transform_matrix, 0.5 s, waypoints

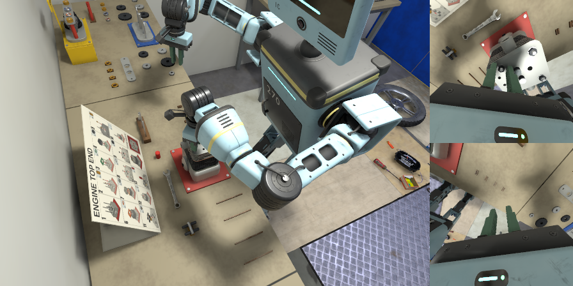R 397 -328 282, 0 1 -100, 71 -71 -1, 21. L 455 33 209, -1 -1 -100, -69 -72 1, 22. Base. Camera 653 502 920, -30 -51 -81, -91 40 8
right matrix: 0.708 0.707 -0.004 0.397 0.707 -0.707 0.005 -0.328 0.001 -0.007 -1.000 0.282; gripper: 0.021
left matrix: 0.721 -0.693 -0.006 0.455 -0.693 -0.721 -0.006 0.033 -0.001 0.009 -1.000 0.209; gripper: 0.022
base: 0.000 0.000 0.000

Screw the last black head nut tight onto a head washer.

right matrix: 0.707 0.707 -0.004 0.397 0.707 -0.707 0.006 -0.328 0.001 -0.007 -1.000 0.282
left matrix: 0.894 -0.449 -0.005 0.455 -0.449 -0.894 -0.007 0.033 -0.001 0.009 -1.000 0.210; gripper: 0.017
